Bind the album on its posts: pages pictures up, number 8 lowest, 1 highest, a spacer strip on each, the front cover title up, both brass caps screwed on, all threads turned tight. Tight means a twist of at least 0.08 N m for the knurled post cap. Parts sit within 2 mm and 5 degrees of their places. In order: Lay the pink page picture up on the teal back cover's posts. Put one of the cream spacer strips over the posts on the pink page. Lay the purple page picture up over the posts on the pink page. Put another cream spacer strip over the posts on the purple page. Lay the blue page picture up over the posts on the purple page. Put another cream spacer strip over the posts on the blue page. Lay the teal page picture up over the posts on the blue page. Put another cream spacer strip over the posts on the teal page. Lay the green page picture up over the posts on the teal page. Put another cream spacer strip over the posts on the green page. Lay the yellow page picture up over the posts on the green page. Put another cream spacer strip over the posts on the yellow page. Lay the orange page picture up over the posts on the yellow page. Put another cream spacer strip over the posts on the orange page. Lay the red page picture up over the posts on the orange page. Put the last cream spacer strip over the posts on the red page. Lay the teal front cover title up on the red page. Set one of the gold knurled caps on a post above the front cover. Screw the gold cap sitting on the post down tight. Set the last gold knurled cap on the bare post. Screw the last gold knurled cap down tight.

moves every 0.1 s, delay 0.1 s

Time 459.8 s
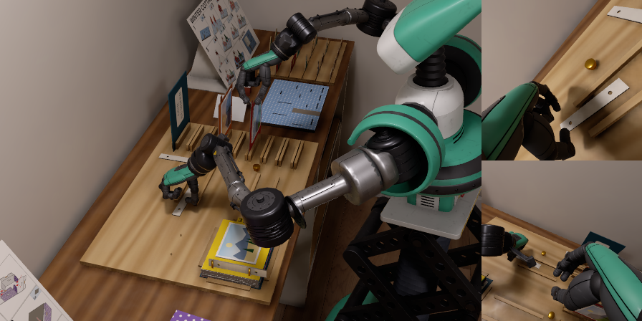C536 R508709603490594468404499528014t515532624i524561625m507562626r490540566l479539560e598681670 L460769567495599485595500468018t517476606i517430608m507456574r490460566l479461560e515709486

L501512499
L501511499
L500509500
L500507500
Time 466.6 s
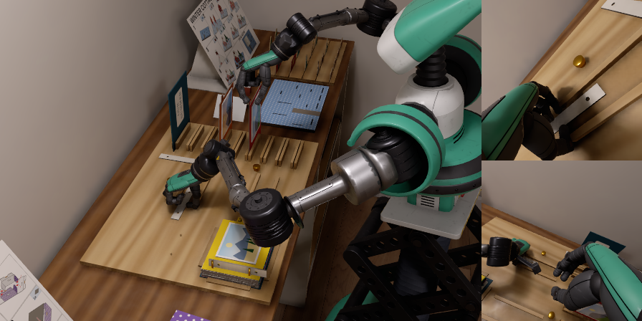C536 R508709603490594468404499528014t515532624i524561625m507562626r490540566l479539560e598681670 L461776570496599485596500472009t518471607i518437607m506456574r490460566l479461560e515713490

Lt500499500i500500501
Lt500498499i500502499r500500499l500500499
L501502499t500496497i501504497m500500497r500500497l500500497
Lt500494497i501506497l501500497
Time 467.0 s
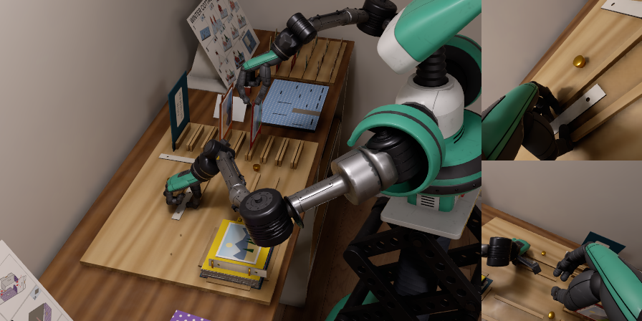C536 R508709603490594468404499528014t515532624i524561625m507562626r490540566l479539560e598681670 L462776570496599485596500472008t518470607i518437607m506456574r490460565l479461559e515713490

Lm500500497r500500497
Li501508497m500500497r500500497l501499498
Lm500500497r500500497l500500498
Lm500500497r500500497l500500498
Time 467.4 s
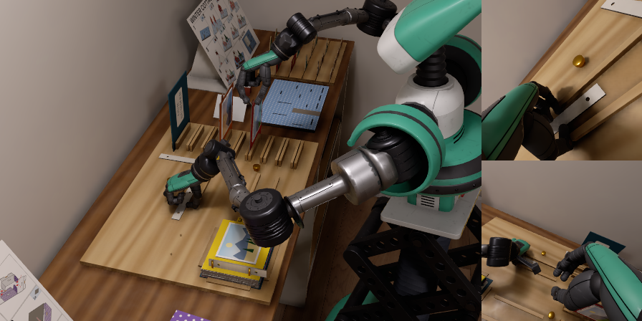C536 R508709603490594468404499528014t515532624i524561625m507562626r490540566l479539560e598681670 L462776570496599485596500472008t518470606i518437607m506456569r490460561l479460556e515713490

Lm500500497r500500497l500500498
L501500500
L501498499m500500497r500499498l500499498
L501494499
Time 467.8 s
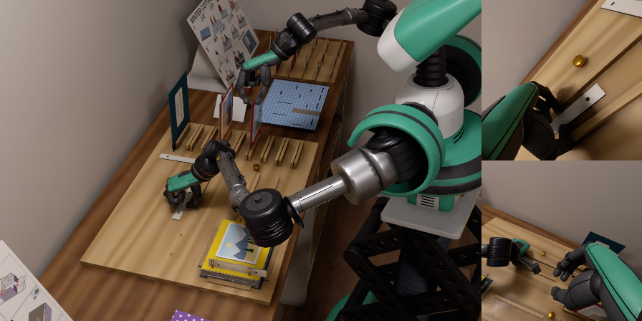C536 R508709603490594468404499528014t515532624i524561625m507562626r490540566l479539560e598681670 L462776570496599484596500472008t518470607i518437607m506456566r490460558l479460553e515713490

L501489497500502500500t500496498i501506498m500499498
L504485492500506500500t500498499i501504499r499499499l500499499
L507483486500510500500m500499500r499498500l500499500
L511482479500515500500m500500501l500500501
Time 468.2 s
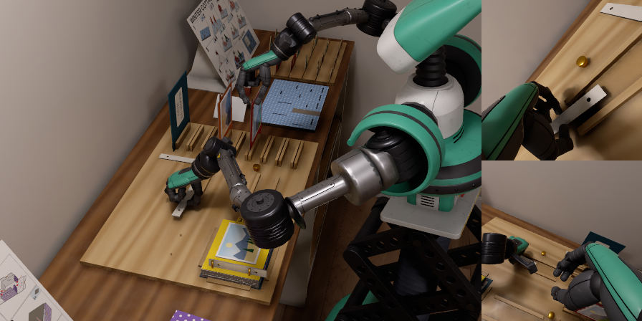C536 R508709603490594468404499528014t515532624i524561625m507562626r490540566l479539560e598681670 L463771568495599485594500467009t518470607i518437608m506455564r490459557l478459552e515711487

L513482475500518500500m500500502r500499501
L514486472500519500500r500500501
L514491472500520500500t500497498i500505498
L514494471500520499500t500496498m500500499r500500499l500500499
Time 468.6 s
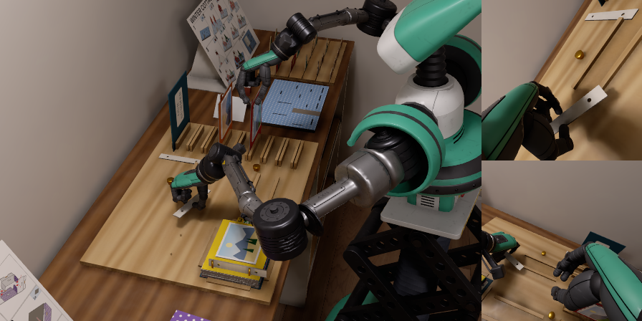C536 R508709603490594468404499528014t515532624i524561625m507562626r490540566l479539560e598681670 L468765557490599486583500444009t518470607i518437608m506455565r490458558l478459553e521705473

L514494471500520499500t500497498m500500498l500499499
L514494471501520500500i501504498m500500499
L514494471500520500500i501505498l501500500
L514494470500520499500t500496498i501506497
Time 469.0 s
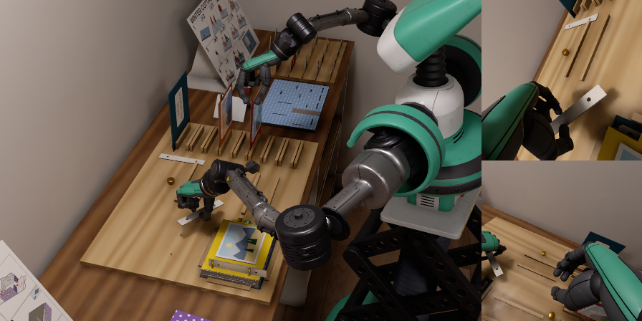C536 R508709603490594468404499528014t515532624i524561625m507562626r490540566l479539560e598681670 L474762546487599490563501423009t518470607i518437608m506455564r490458557l478458552e531697459

L513495470499520499500t500495498m500500499r500499499l500500499
L512495469499520500500t500494497i501507496
L513495469499520500500i501508496
L513494470500520499500
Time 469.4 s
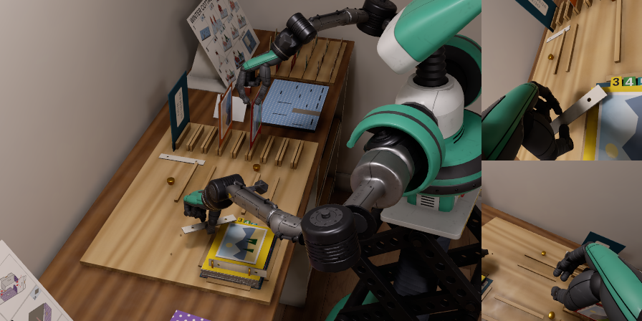C536 R508709603490594468404499528014t515532624i524561625m507562626r490540566l479539560e598681670 L479760533484598493539500408009t518470607i518438608m506455563r490457556l478458551e541689451

L513494471500520499500
L513494471500520499500e521494490
L513495471499520499500
L514496472500520499500
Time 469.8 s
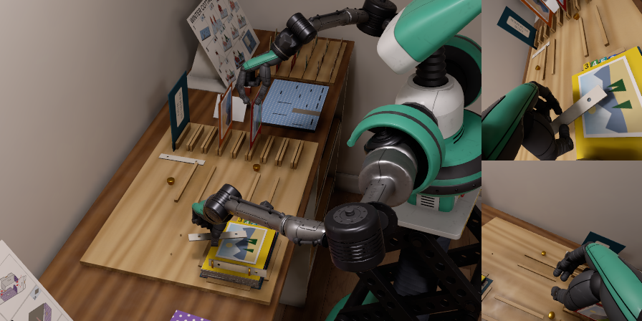C536 R508709603490594468404499528014t515532624i524561625m507562626r490540566l479539560e598681670 L485758522483599498512500401009t518470607i518438608m506455563r490457556l478458551e551684446

L514498472500520499500
L513503472500520500500
L512507474499518499500
L509506481499514499500t500495497i501507497r500500499
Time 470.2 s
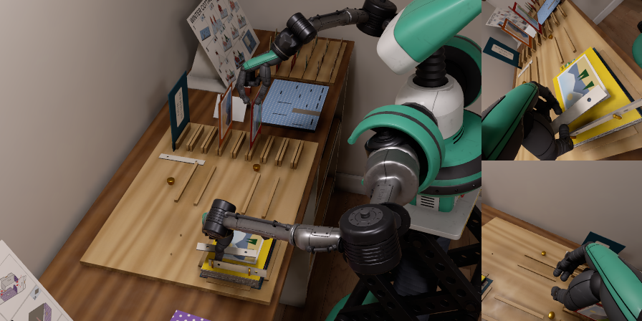C536 R508709603490594468404499528014t515532624i524561625m507562626r490540566l479539560e598681670 L490758510483599503484500401009t518470607i518438608m506455563r490457556l478458551e557683444

L506505488500509499500i501506497
L503503494500505500500t500498498i501504498
L502501498m500500501r500500501l501500501
Lm500500502r500501502l501501502
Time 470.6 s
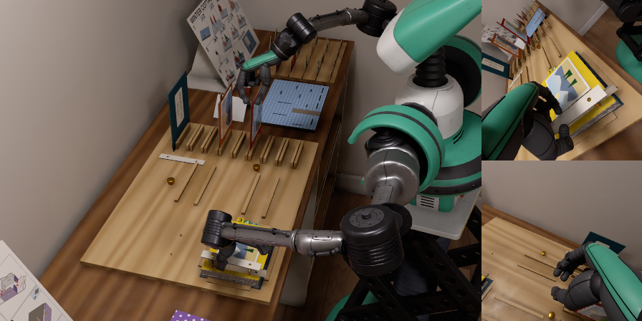C536 R508709603490594468404499528014t515532624i524561625m507562626r490540566l479539560e598681670 L492760506484599505472500404009t518470607i518438608m506455563r490457556l478458551e558683443

Lr500501502
hold
L500500500500500499500
L500501500499500498500
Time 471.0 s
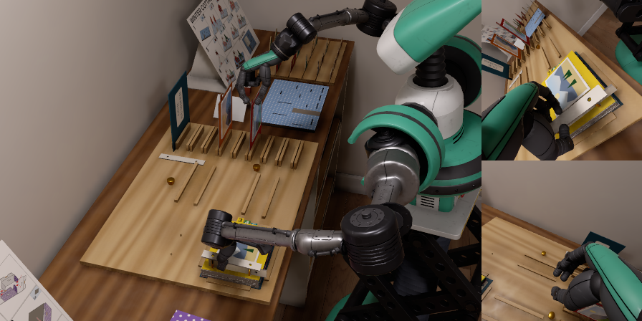C536 R508709603490594468404499528014t515532624i524561625m507562626r490540566l479539560e598681670 L493759506484599504472500404009t518470607i518437608m506455565r490458558l478459553e558683443

L499501500499501497500
L499502500499501496500
L499503500499501496500
L500504500499501496500
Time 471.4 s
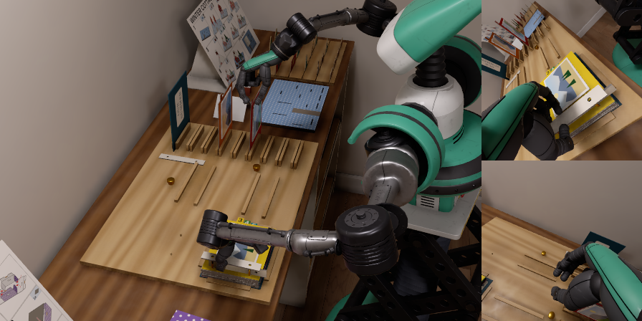C536 R508709603490594468404499528014t515532624i524561625m507562626r490540566l479539560e598681670 L492760506489599503471500404009t518470607i518437608m506455565r490458558l478459553e555684444

L500505500
L500506500
L500507499
L500507499
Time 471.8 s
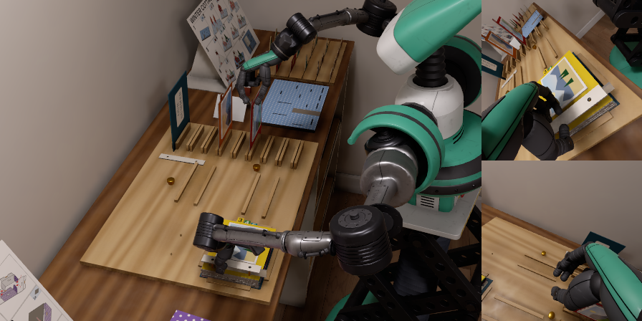C536 R508709603490594468404499528014t515532624i524561625m507562626r490540566l479539560e598681670 L492763506492600503470500405009t518470607i518437608m506455565r490458558l478459553e553685445

L500507500m500500501
L500506500t499497499i500504499
Lt499496498i500505499m500500499r500499499l500499499
Lt500497499
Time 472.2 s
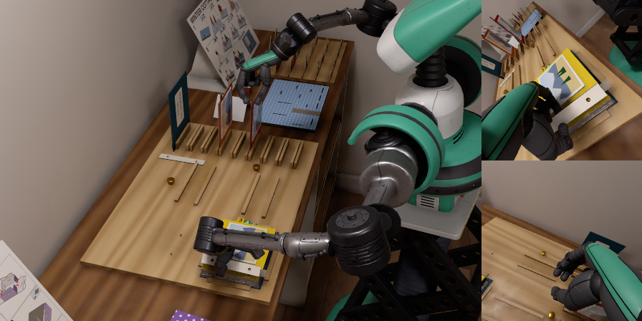C536 R508709603490594468404499528014t515532624i524561625m507562626r490540566l479539560e598681670 L492765506492600503470500404005t517468606i518441606m506455566r490458558l478459553e552685445

Lt500497499i500503500m500500498
Lt501497499r500500499
Lt501497499i501503499l500500499
Lt501496499i501504498m500500499
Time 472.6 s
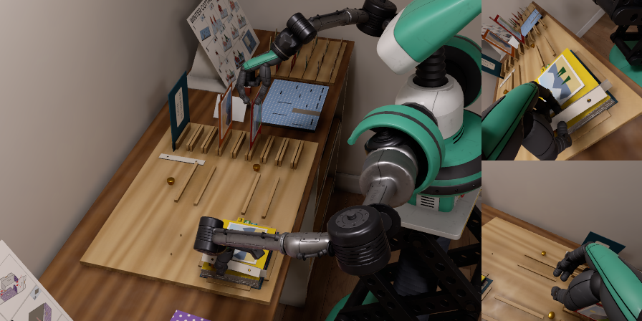C536 R508709603490594468404499528014t515532624i524561625m507562626r490540566l479539560e598681670 L492765506491600503470500404001t518465605i519443607m506455564r490457557l478458552e552685445

hold
Lt500494498i501506497
Li501506498r499499499
hold
